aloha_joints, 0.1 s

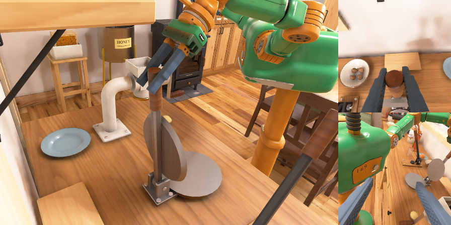R joints 107 45 -73 72 -18 104 -72, 286 -81 423, -47 78 -42, 81 57 15, 80. L joints 9 120 -3 83 -90 66 43, 377 533 353, 48 51 -71, 73 -68 0, 28. Torso joints 902. Camera 278 944 545, 11 -85 -52, -98 -17 7
[0.151, 2.092, -0.045, 1.443, -1.576, 1.149, 0.756, 0.35, 1.863, 0.785, -1.274, 1.249, -0.317, 1.816, -1.254, 1.00, 0.902]

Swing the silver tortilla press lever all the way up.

[-0.011, 2.032, -0.007, 1.347, -1.710, 0.925, 0.797, 0.29, 1.864, 0.778, -1.275, 1.242, -0.317, 1.819, -1.253, 1.00, 0.902]
